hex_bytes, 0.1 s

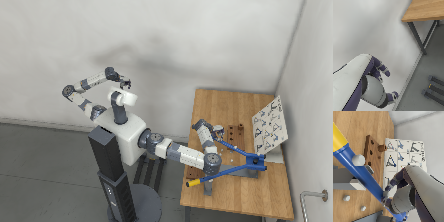R 329 1464 1227, 46 84 -30, 63 -6 77, 5, tips 15 33 124, 16 61 125, 7 45 63, -10 43 56, -22 42 51. L -343 1342 1634, 0 100 0, -68 0 -73, 24, tips 15 -19 124, 15 -74 125, 6 -43 74, -10 -40 66, -21 -39 60. Base. Camera 2425, -2 70 72, 100 3 0

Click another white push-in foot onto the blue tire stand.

82C7F782F800800800FFF81A8A679A82676679A80080080080080080D800800800800800800800800800BF3800800800800800800800800800800800800800800800800800800
